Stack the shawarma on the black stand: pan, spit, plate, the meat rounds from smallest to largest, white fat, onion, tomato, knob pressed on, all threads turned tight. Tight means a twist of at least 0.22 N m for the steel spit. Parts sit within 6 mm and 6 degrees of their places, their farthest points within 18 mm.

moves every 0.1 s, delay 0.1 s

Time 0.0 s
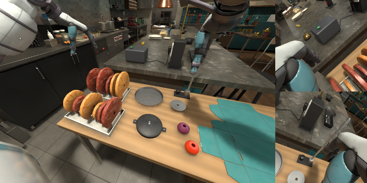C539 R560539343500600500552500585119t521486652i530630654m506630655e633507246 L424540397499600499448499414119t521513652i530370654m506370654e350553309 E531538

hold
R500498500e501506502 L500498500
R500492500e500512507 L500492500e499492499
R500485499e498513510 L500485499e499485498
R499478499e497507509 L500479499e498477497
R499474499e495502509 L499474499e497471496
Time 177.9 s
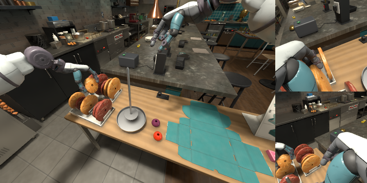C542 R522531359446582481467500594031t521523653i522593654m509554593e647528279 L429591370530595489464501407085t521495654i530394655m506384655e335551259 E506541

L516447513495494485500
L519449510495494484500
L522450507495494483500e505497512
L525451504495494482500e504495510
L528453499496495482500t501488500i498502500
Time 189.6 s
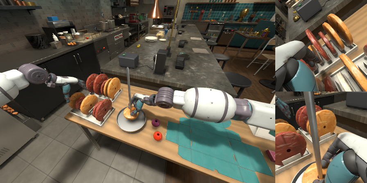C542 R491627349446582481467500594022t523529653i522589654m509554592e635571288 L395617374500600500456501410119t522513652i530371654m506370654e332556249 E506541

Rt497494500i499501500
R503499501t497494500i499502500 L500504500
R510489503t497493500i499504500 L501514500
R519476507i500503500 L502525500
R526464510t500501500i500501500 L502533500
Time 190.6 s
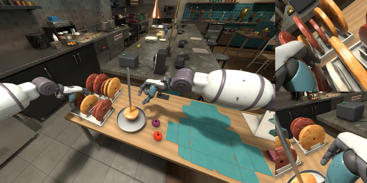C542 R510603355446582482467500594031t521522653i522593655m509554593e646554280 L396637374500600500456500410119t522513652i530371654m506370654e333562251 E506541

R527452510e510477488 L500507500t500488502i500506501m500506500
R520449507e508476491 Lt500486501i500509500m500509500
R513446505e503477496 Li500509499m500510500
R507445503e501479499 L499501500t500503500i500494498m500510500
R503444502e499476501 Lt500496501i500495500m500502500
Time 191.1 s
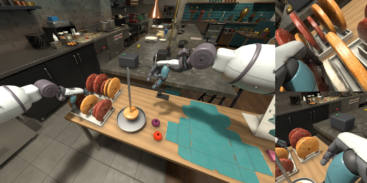C542 R521576359446582481467500594031t521522653i522593655m509554593e651543274 L396640374500600500456500410101t522502653i530382655m506379654e334564251 E506541

R501445500 Lt500488501i500501501m500501500
R499443500 Lt500480501i500510502m500501500
R499444500 Lt499484501i500508502m500505501
R500445501e494477505 Li500507501m500510501
R500449501e494475504 Lt500487501
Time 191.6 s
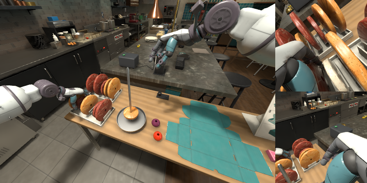C542 R522547359446582481467500594031t521522653i522593655m509554593e650532276 L396640374500600500455500410098t522498654i530381656m506377654e334563251 E506541

R500459500 Li499504500
R499472500 Li499501500
R500487501
hold
hold
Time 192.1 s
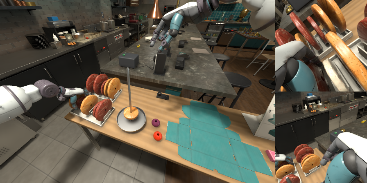C542 R522531359446582481467500594031t521522653i522593655m509554593e647524278 L396640374500600500455500411095t522497654i531384656m505378655e334563251 E506541

R500500500
L500497501
L500488500
L500477501
L500463500500500499500
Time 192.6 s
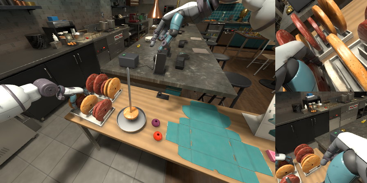C542 R522531359446582481467500594031t521522653i522593655m509554593e647524277 L396637373500600500455500411095t522496654i530384656m505378655e334563251 E506541

L501454500499500498500
L502447501498499495500
L504446502496498492500
L507444504494498490500i499501500m502510500
L512446505494498489500
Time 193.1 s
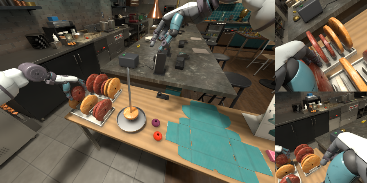C542 R522531359446582481467500594031t521522653i522593655m509554593e647524278 L397612374508600496457500410094t522496654i530384656m505378655e332557250 E506541

L517447504494498488500e504500514
L520448503493498488500e505501516
L523449502493498487500
L525451501493498486500
L528453500493498486500
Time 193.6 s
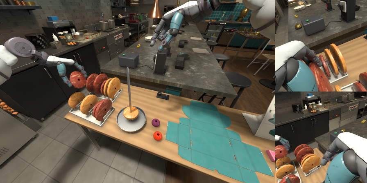C542 R522531359446582481467500594031t521522653i522593655m509554593e647523277 L408585375529595486460499408094t522496654i530384656m505378655e335557257 E506541

L530455499493497486500
L534457498493497485500
L535460496493498484500
L537462495493498483500e507503514
L539465493493498483500e506501512
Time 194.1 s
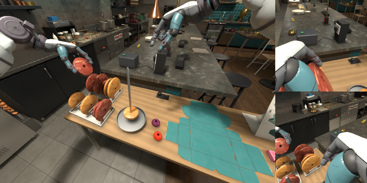C542 R522531359446582481467500594031t521522653i522593655m509554593e647523277 L426562373554581476463497407094t522496654i530384656m505378655e339560267 E506541

L541467491493498482500
L542470489493498481500
L542474488493498481500
L543478487494498481500
L543481485494498481500
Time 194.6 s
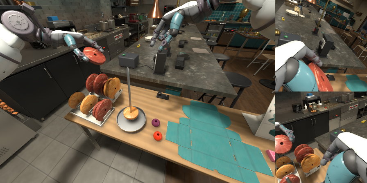C542 R522531359446582481467500594031t521522653i522593655m509554593e647523277 L448545368577557470466496406094t522496654i530384656m505378655e342563272 E506541

L542486483494499481500t499490500i500502500
L541490481494499481500e502514497
L541496480494500481500e502517496
L540501478495500480500e504522495
L539508476495501481500e506528495
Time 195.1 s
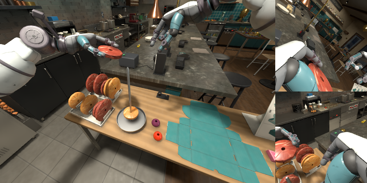C542 R522531359446582481467500594031t521522653i522593655m509554593e647523277 L471538358591525467466498406093t522496654i530387656m506378655e344570272 E506541

L538516475495501483500t500489500i500501500e508531495
L536520477496501486500e510532496
L528518483498501491500e509525498
L518513490499501496500t500488500i500501500m501512500e507515500
L509508496e503507501
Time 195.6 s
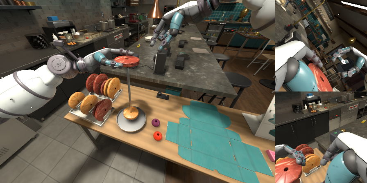C542 R522531359446582481467500594031t521522653i522593655m509554593e647523277 L488545347594501465465500406093t522496653i530388656m506378655e348584270 E506541

Le501502501
L500500500500500500500
L499499500
hold
L499500499501500500500
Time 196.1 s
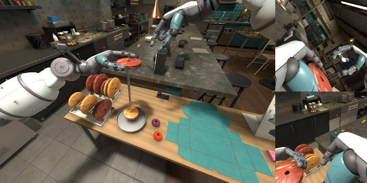C542 R522531359446582481467500594031t521522653i522593655m509554593e647524277 L490546347593500464464500407092t522496653i530388656m506378655e349586270 E506541

L498501497505500499500
L496503496507500498500
L495505496507500498500
L496506497505500499500
L499509498503500499500
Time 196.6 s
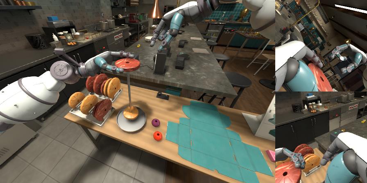C542 R522531359446582481467500594031t521522653i522593655m509554593e647524277 L488548345594501465465509407092t522496653i530388656m506378654e350591267 E506541

L500511499
L500513500e501506496
L500512500e500504496
L500513500
L500512500t498492500i500501500m499508500
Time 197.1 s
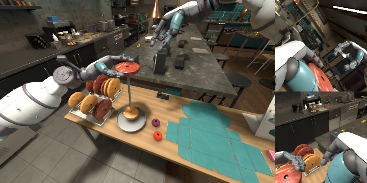C542 R522531359446582481467500594031t521522653i522593655m509554593e647524277 L488552345594501465465511407091t524495653i530388656m507378654e351595265 E506541

L500509500t499498500i500501500m500502500
Lt500501500i500499500m500499500
Lt499501500
Lt499501500i500498500
Lt499501500m500500501
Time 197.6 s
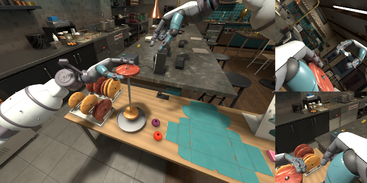C542 R522531359446582481467500594031t521522653i522593655m509554593e647524277 L488555345594501465465511407095t525497653i530387656m507375654e352597264 E506541

Lt499504500i500495500m500497500
Lt498511500i499488499m499493500
Lt497515498i499483496m499490497
Lt498513497i499481493m499490495
Li500491496m499495497
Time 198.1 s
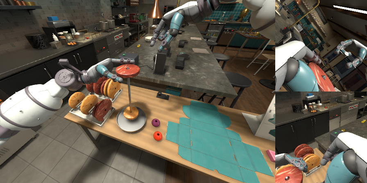C542 R522531359446582481467500594031t521522653i522593655m509554593e647523277 L488555345594501465465511407119t523510652i529373654m506366653e351597264 E506541

Lm500499499
Lt499501500i501497498m500502501
R496501499t500502500i500497500 L497500501i501498498
R485504495t500505500i500495500 L489500504i500498499m500503501
R472508491e491494510 L477501510500500501500t500502499i500495498m499500500
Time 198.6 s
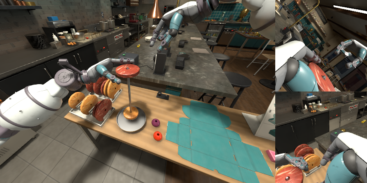C542 R521531359446582481467500594029t521523653i522592655m509554592e647523278 L487555345594501465465511407119t521516651i530371654m506364651e351597264 E506541

R459511486i500497500 L465503518501500505500m500500501
R451513483t500499500i500499500 L457504525503500509500m500500501
R449515483t500501500 L458505532505499513500e490476505
R454518485 L463507538505499517500m500501500
R467524489e486500515 L468507541506499519500
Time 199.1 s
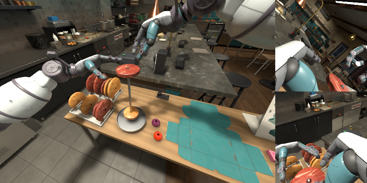C542 R496539350446582481467500594024t521527653i522588655m509554592e638520288 L467559359592520466464510407119t521518650i530370653m506365653e348589264 E506541

R481530493e493506509 L470507542506499520500
R493527497 L472506542507499520500
R499525499 L472505542507499520500
R501529500 L472508543506499520500
R501537500e503518500 L471508544506498520500
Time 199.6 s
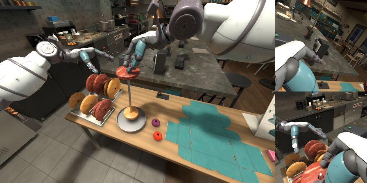C541 R491551349446582481467500594023t523528653i522589655m509554593e635524291 L452563379581550470461508408119t521518650i530370653m506366652e350582275 E506541

R501544501e503520500 L470510545507498520500
R501549501t497500500e503522500 L470512544507499520500
R501550500e503524500 L470514543507499520500
R501550500t496500500e502524500 L470518542507499520500
R501551500i499499500e502525500 L469523539507500520500
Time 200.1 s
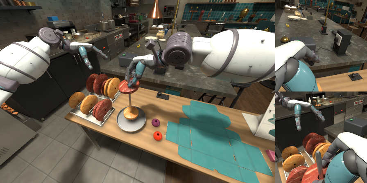C541 R491572349446582481467499594023t524528653i522589655m509554593e637534291 L435571403559578478461505408119t521518650i530370653m506366652e357573290 E506541

R501550501t495500499e501525500 L470527535508500520500
R501551501e500527500 L472535531508499520500
R502550501t495500499e500527499 L475540526508499520500
R502550500e499527499 L478547520507500520500
R502550501t496500500i500498499e498528499 L483551514508500520500
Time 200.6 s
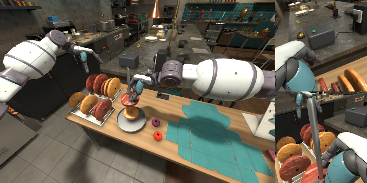C541 R491596349446582481467500594024t522528653i522589655m509554592e637546291 L419588419529595489460502409119t521518650i530369653m506366652e362570298 E506541

R501550501t496500500e497528499 L489555508508500520500
R501548500e496527499 L494553504507500518500
R500541500t500502500i500499500e498524498 L498543501506500515500
R500532500t501503500i500497500e497519499 L500530500504500510500
R500523500t501501500i500499500e498513499 L501516500502500505500
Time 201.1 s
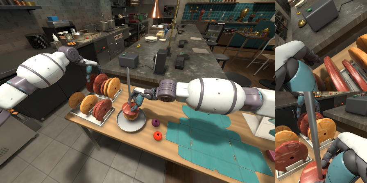C542 R491619349446582481467500594022t521528653i522587654m509554592e636560290 L413614423498600500459500409119t521518650i530369653m506366652e362575295 E506541

R500516500t500499500i499502500 Li500497498
R501510500t500497500i499504500
Ri499505500
R501503501t499496501i499505501
Ri499504501
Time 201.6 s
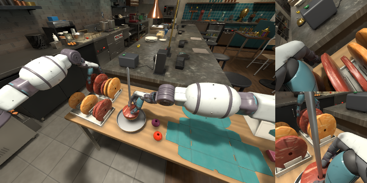C542 R491622348446582481467500594024t522527653i522589654m509554593e635563290 L413615423497600501459500409119t521518650i529371654m506366652e362575295 E506541

Rt499497501i500504501
Rt499497500i500503500
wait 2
Rt498498500i499501500 L500501500
Rt498498500
hold
Rt498499500
R506495502t499500500 L499506501
R513485505t499499500 L499513502
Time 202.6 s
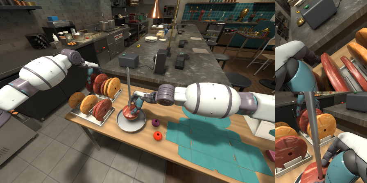C542 R491622349446582481467500594028t522525653i522592655m509554593e635563290 L413615423497600501459500409119t521518650i529371654m506366652e362575295 E506541

R522471508t500498500 L499518501
R528462510e516468488 L499517500
R531458511e518466485 L499516500
R532458511e519469482 L500516500
R532458511e518473481 L500518500
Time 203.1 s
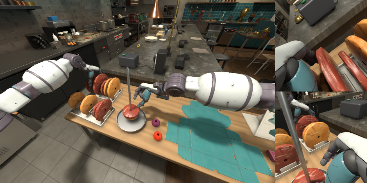C542 R502608352446582482467500594030t521523653i522593655m509554593e643551285 L413623423497600501459500409119t521518650i529371654m506366652e362578294 E506541

R532458512e515477482 L500517500
R529456511e512480484 L500516500
R525453509e510481486 L500516500
R519451506e506480490 L500517500
R513449505e503480494 L500517500
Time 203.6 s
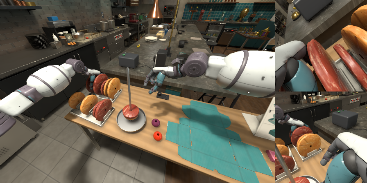C542 R518585358446582482467499594030t521523653i522593655m509554593e650539276 L413632423497600501459500409119t521518650i529371654m506366652e363581294 E506541

R506446504e499480499 L500513500
R502448501e499482500 L501514499t500499500i500498499m500501500
R500446500e497479501 L500506501t500495502i500501500m500504502e500501499
R500447500e496479502 L500505500t500492503m500508502
R500444501e494478503 Lt500490503m500510502
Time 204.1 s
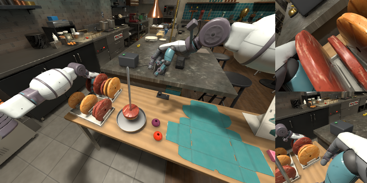C542 R522557359446582481467500594030t521523653i522593655m509554593e651528274 L413638423497600501459499409119t521516650i529374655m506367653e364583293 E506541

R500449500e494479503 Lt500502499m500511500
R500456500 Lm500510500
R499468501 Lt500498500m500503500
R499482501 Lt500486503i501500500m500499500
R500492500 Lt500480505i500503501m500501501
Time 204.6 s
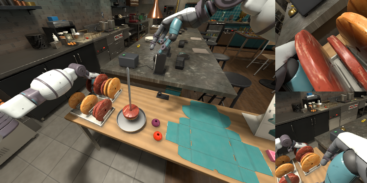C542 R522533359446582481467500594030t521523653i522593655m509554593e648519275 L413639423497600501459500409115t521514651i530377656m506380654e364584293 E506541

Lt500479504i500506501m500504500
Li499506501m500506500
Lt500485502m500508500
Lm500509500
hold
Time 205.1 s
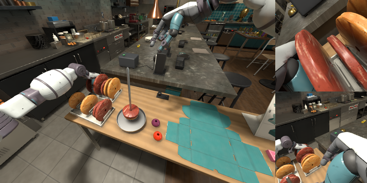C541 R522531359446582481467500594030t521523653i522593655m509554593e648519276 L413639423497600500459499409107t522506653i531380656m506378654e364583293 E506541

Lm500508501
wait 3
R499501502
hold
R500501501
hold
hold
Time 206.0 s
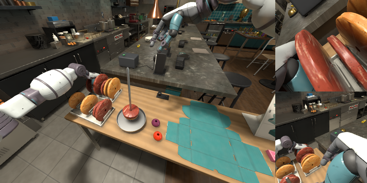C542 R522532359446582481467500594030t521523653i522593655m509554593e647519276 L413639423497600501459499409106t522506653i530380656m506379655e364583293 E506541

L500492501
L500481501
L500467501501499500500t500487502i498505501m501510500
L500456500
L500448499
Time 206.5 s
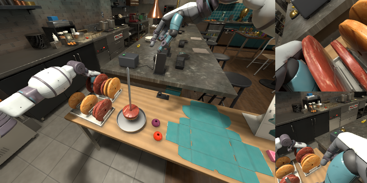C542 R522532359446582481467500594030t521523653i522593655m509554593e648519275 L413632423497600501459499409105t521505653i530380656m506378655e363581293 E506541

L500445499
L499444500499500498500e497478507
L498444501498500496500e498477507
L496444501497499493500
L496444500497499491500
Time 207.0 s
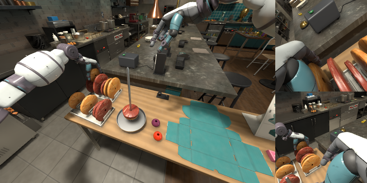C542 R522531359446582481467500594030t521523653i522593655m509554593e648519276 L412602423501600500460500408105t522505653i530381656m505379655e361569297 E506541

L497445497497499490500
L500445494497498489500
L504446491496498488500
L508448487496498486500e498485503
L514451483496499485500e496488499
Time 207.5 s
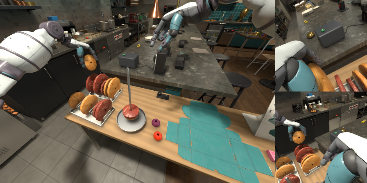C542 R522532359446582481467500594030t521523653i522593655m509554593e648519276 L413573420520598494463502407105t522505653i530381656m505379655e362562299 E506541

L518455480495499485500e496492497
L524459476495499484500t498488501i499505501
R500500500 L527463474495499483500
L530468472494500483500
L531472471494500483500
